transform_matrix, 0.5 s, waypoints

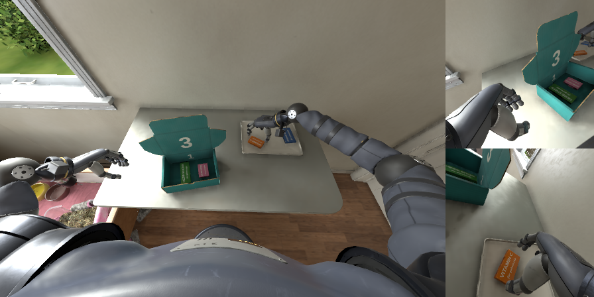R 586 -128 910, 1 2 -100, 47 88 2, 74, tips 14 2 124, 24 91 126, 6 91 126, -10 40 66, -22 39 60. L 322 392 994, -2 -40 -92, -100 4 0, 34, tips 15 -22 124, 21 -71 126, 4 -71 125, -12 -72 122, -27 -74 109. Base. Head 5 56. Camera 120 6 1483, 55 5 -83, 8 -100 0
right matrix: -0.882 0.472 0.006 0.586 0.472 0.881 0.015 -0.128 0.002 0.016 -1.000 0.910; gripper: 0.074; thumb: 0.014 0.002 0.124; index: 0.024 0.091 0.126; middle: 0.006 0.091 0.126; ring: -0.010 0.040 0.066; little: -0.022 0.039 0.060
left matrix: -0.031 -0.999 -0.019 0.322 -0.915 0.036 -0.402 0.392 0.403 0.004 -0.915 0.994; gripper: 0.034; thumb: 0.015 -0.022 0.124; index: 0.021 -0.071 0.126; middle: 0.004 -0.071 0.125; ring: -0.012 -0.072 0.122; little: -0.027 -0.074 0.109
base: 0.000 0.000 0.000
head: 0.084 0.984

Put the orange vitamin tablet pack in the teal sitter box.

right matrix: -0.882 0.471 0.006 0.586 0.471 0.882 0.015 -0.127 0.002 0.016 -1.000 0.868; gripper: 0.090; thumb: 0.015 -0.006 0.124; index: 0.024 0.099 0.126; middle: 0.006 0.099 0.126; little: -0.021 0.039 0.059
left matrix: -0.031 -0.999 -0.019 0.323 -0.915 0.036 -0.402 0.392 0.403 0.005 -0.915 0.994; thumb: 0.015 -0.023 0.124; ring: -0.012 -0.072 0.123; little: -0.028 -0.074 0.110
head: 0.085 0.983
